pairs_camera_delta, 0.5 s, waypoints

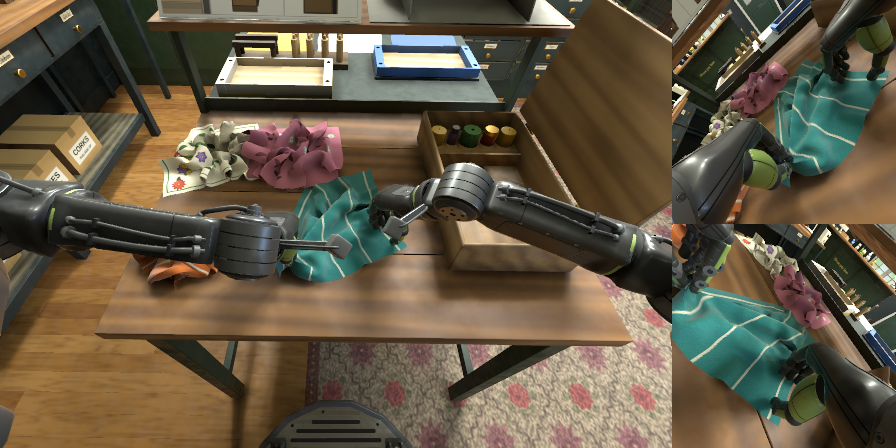R 101 15 628, 0 62 79, -56 -65 51, 34, tips 15 23 124, 21 72 125, 4 72 125, -13 72 122, -28 74 109. L -84 60 564, -1 61 79, -1 79 -61, 0, tips 12 -40 123, 20 -52 126, 3 -52 126, -12 -47 122, -28 -49 109. Base. Head 0 52. Camera 522, 1 -61 -79

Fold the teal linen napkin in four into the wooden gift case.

R: position x=+0 y=+3 z=+4 grip=+2 thumb thumb_x=+0 thumb_y=-2 thumb_z=+0 index index_x=+0 index_y=+1 index_z=+0 middle middle_x=+0 middle_y=+1 middle_z=+0 ring ring_x=+1 ring_y=+1 ring_z=+0 little little_x=+0 little_y=+1 little_z=+1 | L: thumb thumb_x=+6 thumb_y=-28 thumb_z=-13 index index_x=+0 index_y=+18 index_z=-8 middle middle_x=+2 middle_y=+10 middle_z=-5 ring ring_x=+0 ring_y=-1 ring_z=+0 little little_x=+0 little_y=+0 little_z=+0 | base forward=+0 left=+0 turn_left=+0.0
